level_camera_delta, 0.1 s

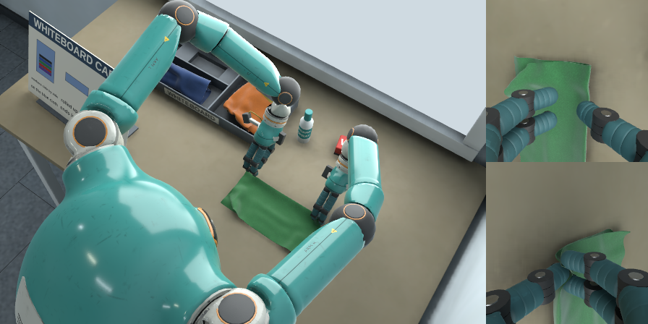R 232 1237 606, -37 77 -52, -46 -64 -61, 0, tips 0 -7 144, 12 3 145, -12 3 145. L 68 1199 733, -26 90 -35, 57 44 70, 16, tips 0 17 145, 12 -16 146, -12 -16 146. Base. Camera 1264, 2 85 53, 100 -3 0

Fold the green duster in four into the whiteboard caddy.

R500500500500500500501t500522487i500483491m500483490 L500499497500502498507t500505500i500495500m500495500 B500500500
